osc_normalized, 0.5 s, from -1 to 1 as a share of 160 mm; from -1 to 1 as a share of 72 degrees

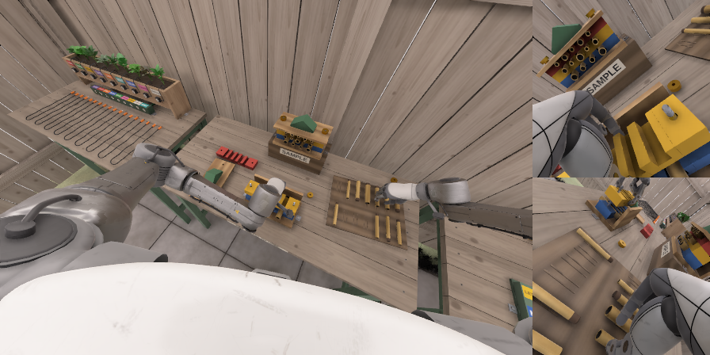R 568 -426 55, 16 1 -99, 18 98 4, 11, tips 15 31 134, 16 70 136, 7 47 80, -11 44 72. L 474 38 98, 6 8 -100, -98 21 -4, 35, tips 13 -14 134, 17 -82 136, 7 -48 68, -11 -47 60. Base. Camera 126 11 770, 54 11 -83, 19 -98 0

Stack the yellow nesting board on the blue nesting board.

[0.000, 0.000, 0.000, 0.000, 0.000, 0.000, 0.79, 0.000, 0.000, 0.000, 0.000, 0.000, 0.000, 0.000, 0.000, 0.000, 0.000, 0.000, 0.000, -0.001, -0.001, -0.161, 0.001, 0.002, 0.001, 0.63, 0.000, 0.000, 0.000, 0.000, 0.000, 0.000, 0.000, 0.000, 0.000, 0.000, 0.000, 0.000, 0.000, 0.000, 0.000]
